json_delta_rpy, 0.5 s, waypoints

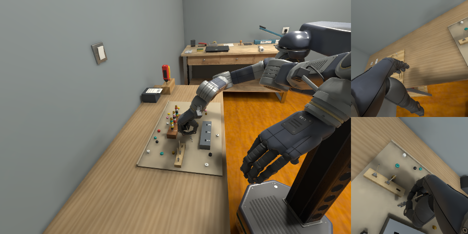R 551 -155 889, -16 3 -99, 90 -40 -16, 0, tips 18 38 106, 20 51 108, 6 44 69, -10 41 62, -21 40 55. L 443 230 1087, 0 0 -100, -100 0 0, 96, tips 15 12 123, 21 -106 124, 4 -106 125, -13 -107 122, -28 -104 102. Base. Camera 669 457 1402, -9 -83 -55, -98 15 -8

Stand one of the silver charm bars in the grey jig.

{"right": {"position": {"x": -57.9, "y": -6.0, "z": -2.6}, "rotation": {"roll": 2.2, "pitch": 14.4, "yaw": -4.6}, "thumb": {"thumb_x": 0.7, "thumb_y": 2.0, "thumb_z": -0.5}, "index": {"index_x": -0.1, "index_y": -1.2, "index_z": -0.8}, "middle": {"middle_x": -0.1, "middle_y": -0.1, "middle_z": 0.7}, "ring": {"ring_x": -0.2, "ring_y": 0.0, "ring_z": 0.6}, "little": {"little_x": 0.7, "little_y": 0.2, "little_z": 0.7}}, "left": {"position": {"x": 0.1, "y": -0.1, "z": 0.0}, "rotation": {"roll": 0.0, "pitch": 0.1, "yaw": 0.0}}}
